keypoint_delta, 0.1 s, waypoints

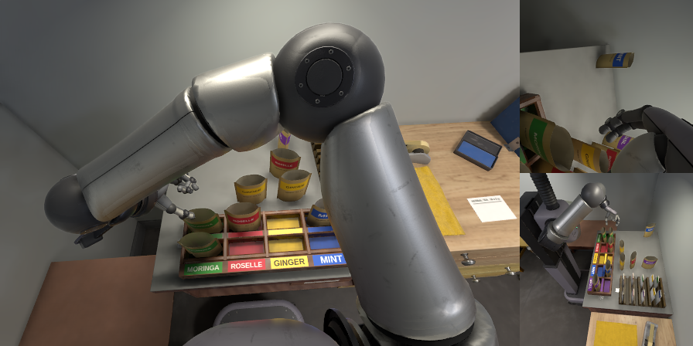R -137 422 209, 54 84 -4, -14 13 98, 51, tips 13 8 104, 20 71 105, 5 71 106, -8 34 55. Base. Head -4 57. Camera 589, 0 84 54, 100 0 0

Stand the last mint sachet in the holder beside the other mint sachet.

R478500508516483486493510484t500500500m500500500r500500498 E503499
